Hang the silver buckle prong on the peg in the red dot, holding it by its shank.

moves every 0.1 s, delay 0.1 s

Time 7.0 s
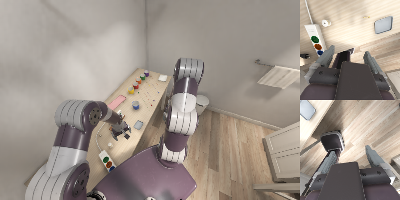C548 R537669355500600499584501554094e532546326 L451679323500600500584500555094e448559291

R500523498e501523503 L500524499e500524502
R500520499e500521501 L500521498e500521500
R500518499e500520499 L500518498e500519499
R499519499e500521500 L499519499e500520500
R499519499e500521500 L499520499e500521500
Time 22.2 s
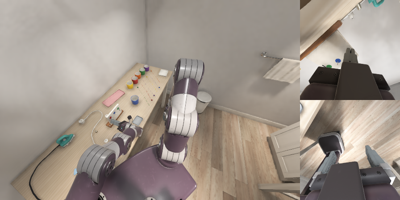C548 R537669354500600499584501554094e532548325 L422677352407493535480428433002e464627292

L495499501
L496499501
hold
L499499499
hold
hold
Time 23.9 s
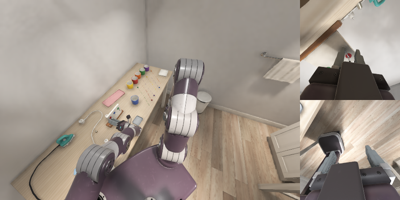C548 R537669354500600499584501554094e532548325 L420677353407493535480428433033e462628292

L519499490498500495500
L521495489497500493506
L519486490497500492500
L515480492496499491504
L511477493495499490500
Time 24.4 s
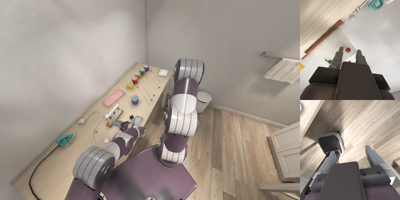C548 R537669354500600499584501554094e532548325 L430675349407504536472428437041e468619290

L507480494496499492500
L505486496498499495500
L503492498499499497500
L501496498
L499498498
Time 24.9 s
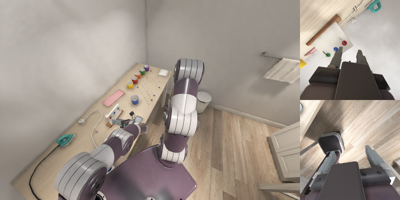C548 R537669355500600499584501554094e532548325 L434667347408518535463428441045e469605287

L499499499500500500500
L499499499
hold
hold
hold
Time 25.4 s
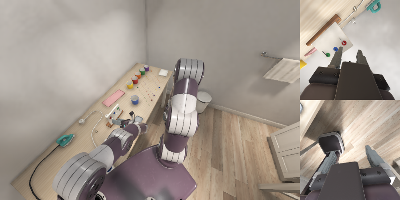C548 R537669355500600499584501554094e532548325 L434667347408518535463428441045e469604287

hold
hold
hold
hold
hold
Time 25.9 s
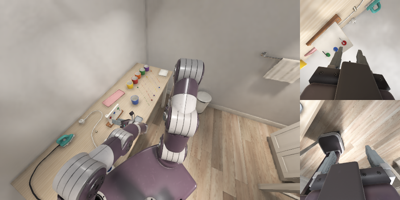C548 R537669355500600499584501554094e532548325 L434667347408518535463428441045e469604287

done
